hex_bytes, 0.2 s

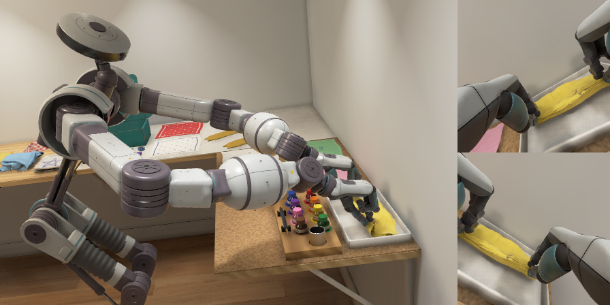R 321 701 1211, 31 95 1, 95 -31 4, 0, tips 22 47 154, 30 65 156, 8 55 79. L 314 704 1403, 30 95 0, -95 30 -6, 0, tips 16 -49 152, 30 -60 154, 6 -67 153. Base. Camera 759, -4 34 94, 99 13 0

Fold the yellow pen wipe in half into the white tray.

7FE78084F8A6805801FF98008008008008008008008008007FD88684D7567EB804FFF800800800800800800800800800800800800
